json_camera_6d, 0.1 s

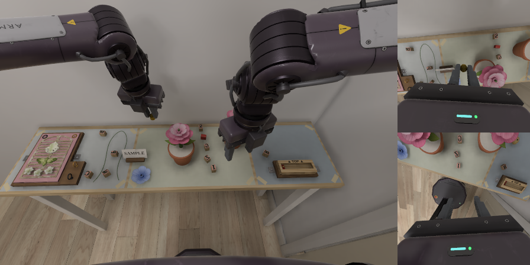R 102 47 469, 0 62 79, 92 -32 25, 50. L -151 -60 593, 4 43 90, 99 12 -10, 17. Base. Camera 631, 0 -62 -79
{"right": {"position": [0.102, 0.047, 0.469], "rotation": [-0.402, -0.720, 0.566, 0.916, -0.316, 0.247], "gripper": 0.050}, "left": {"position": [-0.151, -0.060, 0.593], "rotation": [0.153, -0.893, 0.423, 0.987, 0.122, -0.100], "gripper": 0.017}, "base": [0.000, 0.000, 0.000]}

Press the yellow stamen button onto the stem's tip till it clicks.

{"right": {"position": [0.102, 0.047, 0.470], "rotation": [-0.401, -0.721, 0.564, 0.916, -0.316, 0.248], "gripper": 0.050}, "left": {"position": [-0.110, -0.055, 0.562], "rotation": [0.190, -0.885, 0.425, 0.981, 0.151, -0.124], "gripper": 0.010}, "base": [0.000, 0.000, 0.000]}
